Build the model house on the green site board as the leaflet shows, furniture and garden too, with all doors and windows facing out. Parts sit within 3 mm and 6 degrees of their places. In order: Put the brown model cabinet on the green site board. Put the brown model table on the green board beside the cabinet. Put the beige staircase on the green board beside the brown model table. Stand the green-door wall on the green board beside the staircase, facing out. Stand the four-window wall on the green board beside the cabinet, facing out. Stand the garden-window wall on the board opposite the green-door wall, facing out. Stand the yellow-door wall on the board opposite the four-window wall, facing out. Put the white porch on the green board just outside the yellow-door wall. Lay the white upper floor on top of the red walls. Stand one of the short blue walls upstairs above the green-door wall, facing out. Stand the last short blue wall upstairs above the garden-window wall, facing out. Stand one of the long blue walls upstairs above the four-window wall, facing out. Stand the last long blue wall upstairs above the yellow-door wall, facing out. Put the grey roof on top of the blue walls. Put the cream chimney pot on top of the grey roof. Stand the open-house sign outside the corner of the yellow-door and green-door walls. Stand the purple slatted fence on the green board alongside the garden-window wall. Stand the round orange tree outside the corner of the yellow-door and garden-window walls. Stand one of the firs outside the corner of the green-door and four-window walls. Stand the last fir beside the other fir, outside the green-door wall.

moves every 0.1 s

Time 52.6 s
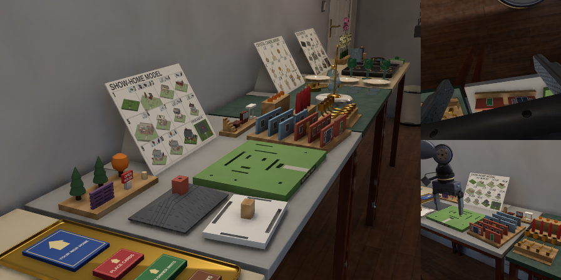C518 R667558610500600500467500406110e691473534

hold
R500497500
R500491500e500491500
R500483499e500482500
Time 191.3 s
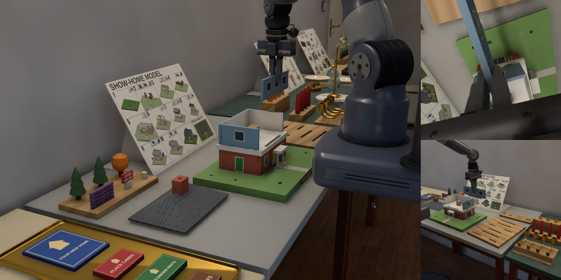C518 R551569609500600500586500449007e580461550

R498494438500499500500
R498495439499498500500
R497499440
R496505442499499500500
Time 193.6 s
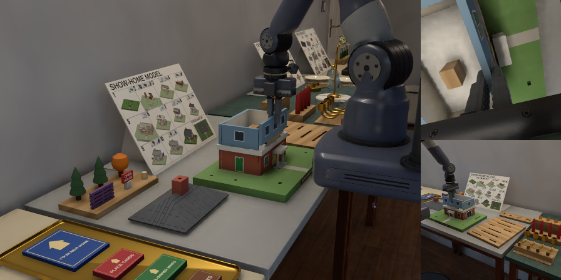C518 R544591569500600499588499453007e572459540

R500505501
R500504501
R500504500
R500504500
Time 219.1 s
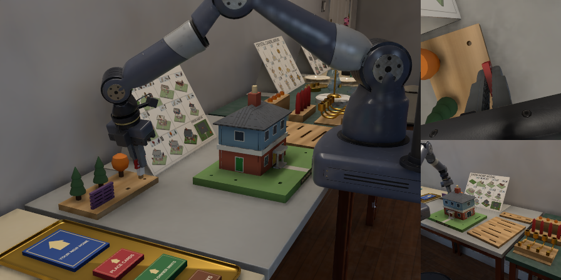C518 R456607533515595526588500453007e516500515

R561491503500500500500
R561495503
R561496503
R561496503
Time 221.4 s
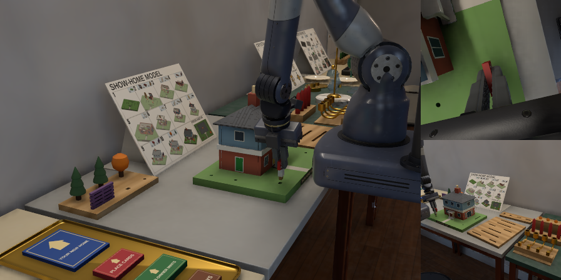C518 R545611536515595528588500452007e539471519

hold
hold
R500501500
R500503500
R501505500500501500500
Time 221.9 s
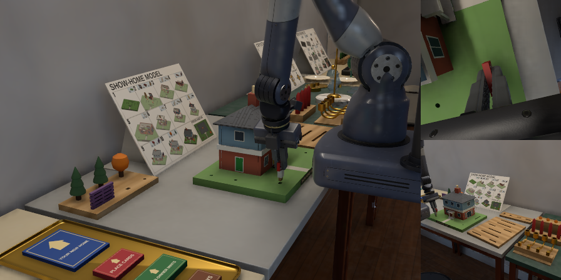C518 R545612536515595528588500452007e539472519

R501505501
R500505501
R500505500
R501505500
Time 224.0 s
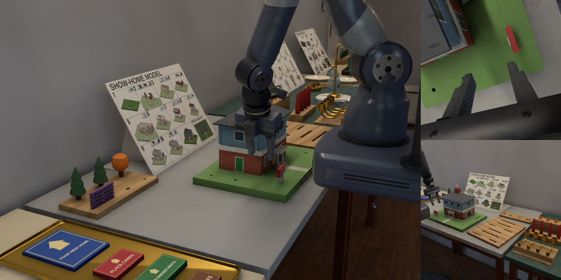C518 R529603532511596527580507441050e547466516

R451498489500520512500
R451499489499521512536
R451499489498521512500
R451499489498522512500
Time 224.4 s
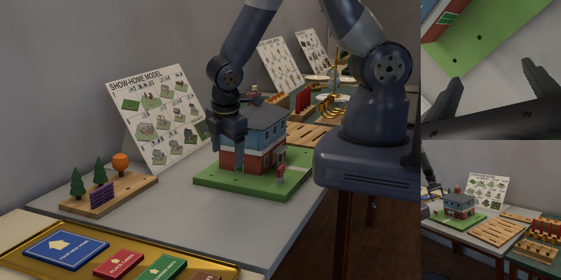C518 R507602527503597524556518419086e542469513

R452499488498522512500
R452499488497521512500
R452499489496521512500
R451499489496522512500
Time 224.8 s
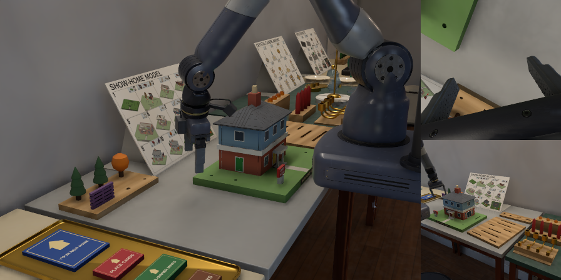C518 R486602522493598521523522405095e536474512

R451499489496522512500
R452499489495521512500
R453498489494521511500
R452498489494521511500
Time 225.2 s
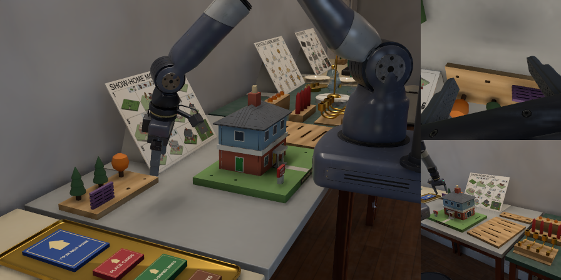C518 R464601518483597518487516402095e529481510

R451499488493520510500
R450501488493519510500
R452505489495516508500
R453511489496511506500
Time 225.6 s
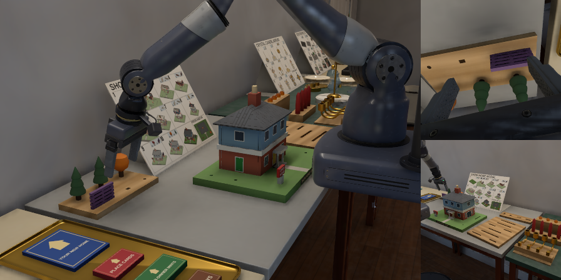C518 R442602513475596516458504409095e521492508

R465516492497506504500
R483517497
R495512500
R500505501500500501500
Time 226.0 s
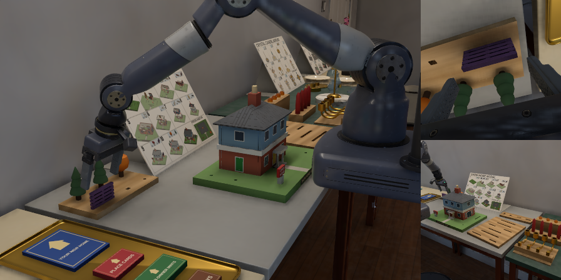C518 R431609510473595515453500412095e515502507

hold
hold
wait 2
R501498500
R502498500
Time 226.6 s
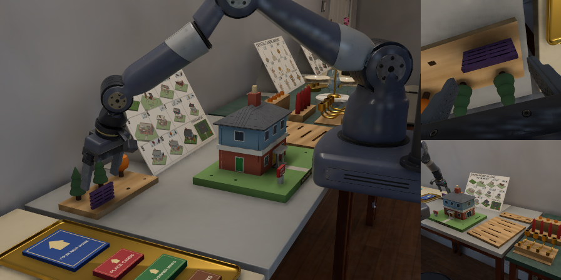C518 R431609511472595515453500412095e515502507

hold
hold
R501500500
R501506500
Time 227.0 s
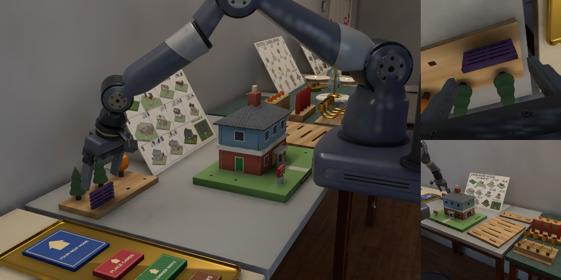C518 R431609510472595515453500412095e515502507

R501512500
R501517501
R501518501500500500492
R501514501
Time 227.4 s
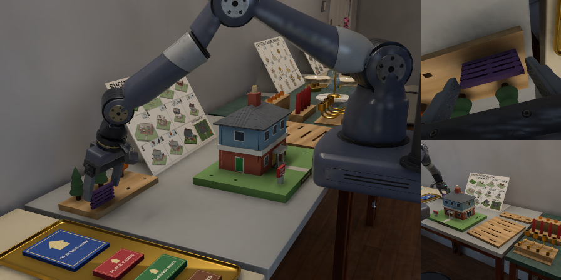C518 R431616510473595515453500412090e513507507

R501509500
R501504500
hold
hold
R501499501500500501460
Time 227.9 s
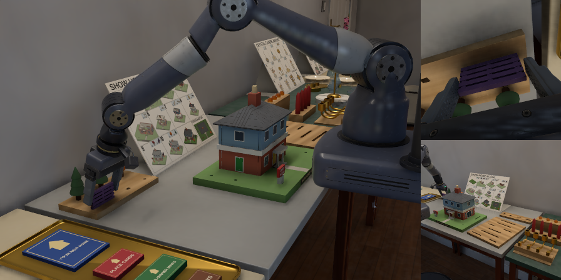C518 R431619510473595515453500412087e512509507

R501499501500500501460
R502499501500500500460
R502499500500500500490
R501499500500500500490
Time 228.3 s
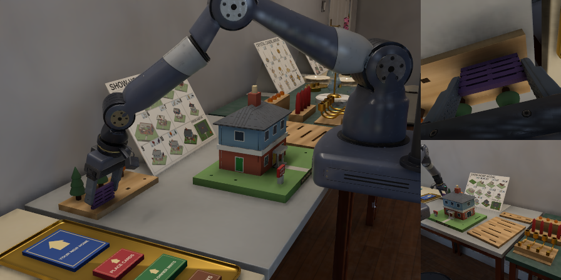C518 R431619511472595515453500412080e512509507

R501499500500500500490
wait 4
R501494501
R501487501
R502475501
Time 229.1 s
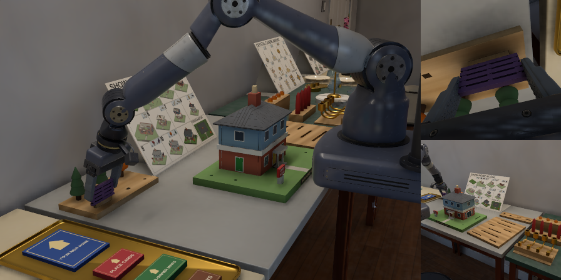C518 R432616511472595515453500412080e513507507

R503464502500499500500
R510454509500498499500
R519451518500497499500
R529456527500494499500
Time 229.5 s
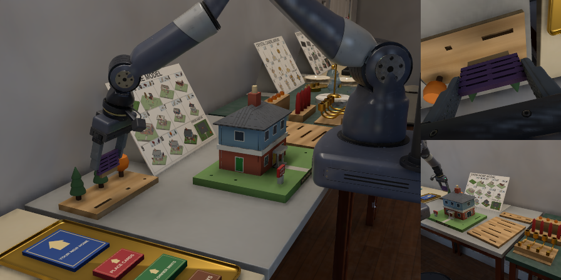C518 R435599514472595514455500411080e520493510

R536466533500491498500
R539475537500489497500
R541480539500487496500
R541484538500485497500
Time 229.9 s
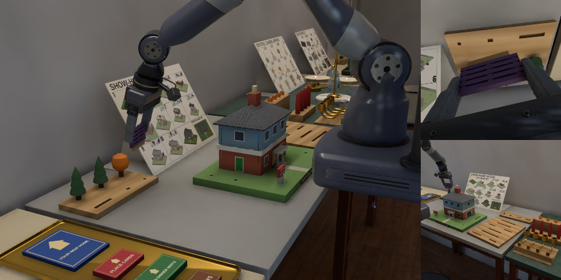C518 R454586532474596508474501403080e533477519

R540484538500484497500
R540484538500484497500
R540484538500484498500
R540485538500484498500
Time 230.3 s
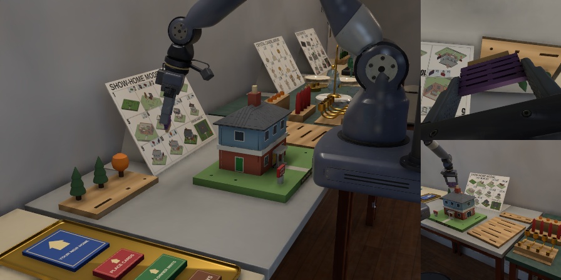C518 R472579548475597502498501400080e546468527

R540485537500484498500
R540484537500484498500
R540484538500484498500
R540485538499484499500
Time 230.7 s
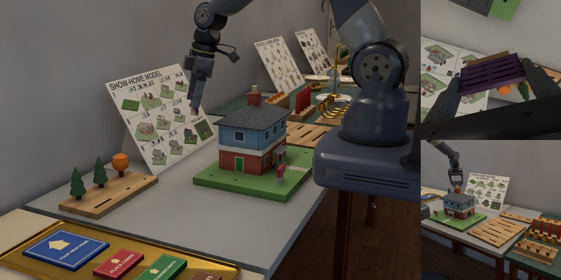C518 R489572564477597495523500403080e558462534

R539485538499484499500
R539485537500483499500
R540484538500483500500
R540484538499484500500
